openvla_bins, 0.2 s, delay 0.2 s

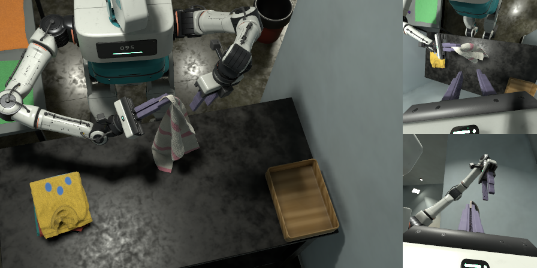R -111 -111 1648, 86 -42 -29, 36 90 -24, 3. L -1 -92 1567, -36 40 84, 79 -34 50, 44. Base. Camera 1882, 7 -43 -90

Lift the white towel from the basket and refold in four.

127 127 124 119 117 139 0 139 128 133 136 119 127 87 128 128 128
